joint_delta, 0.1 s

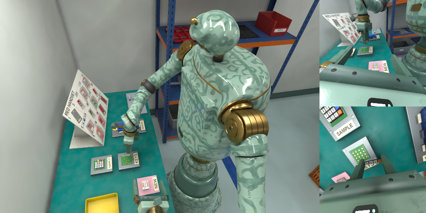R joints 41 21 -65 101 76 -119 -59, 395 -80 874, 11 -2 -99, -28 -96 -1, 48. L joints 9 49 -31 91 -69 79 -148, 345 179 944, -1 -99 -16, -93 7 -36, 110. Torso joints 415. Base. Camera 411 575 1748, -19 -71 -67, -97 25 2

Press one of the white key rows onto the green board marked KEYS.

R522441496407532510368488
